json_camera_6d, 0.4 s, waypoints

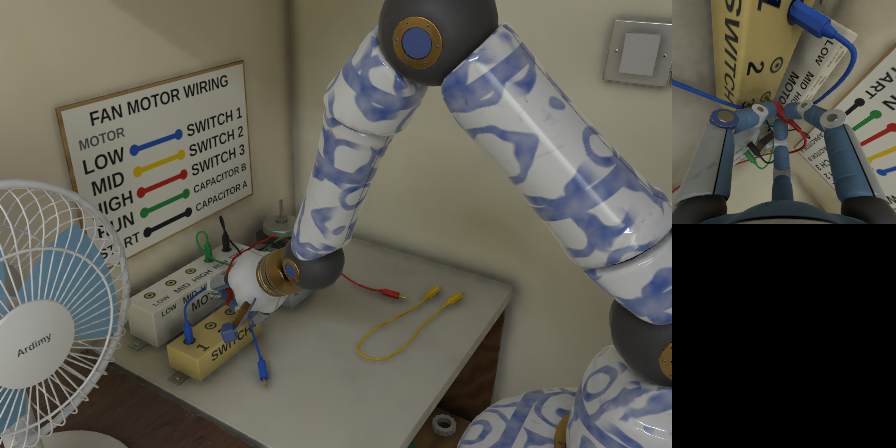R -161 106 920, -54 25 81, -40 -92 2, 11, tips 0 -18 146, 11 2 144, -11 2 144. Base. Camera 586, 0 -89 -45
{"arm": {"position": [-0.161, 0.106, 0.920], "rotation": [-0.744, 0.313, -0.591, -0.399, -0.917, 0.017], "gripper": 0.011, "thumb": [0.000, -0.018, 0.146], "index": [0.011, 0.002, 0.144], "middle": [-0.011, 0.002, 0.144]}, "base": [0.000, 0.000, 0.000]}

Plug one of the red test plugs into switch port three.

{"arm": {"position": [-0.162, 0.113, 0.924], "rotation": [-0.743, 0.313, -0.591, -0.400, -0.917, 0.017], "gripper": 0.000, "thumb": [0.000, -0.018, 0.146], "index": [-0.004, 0.001, 0.136], "middle": [0.004, 0.000, 0.136]}, "base": [0.000, 0.000, 0.000]}
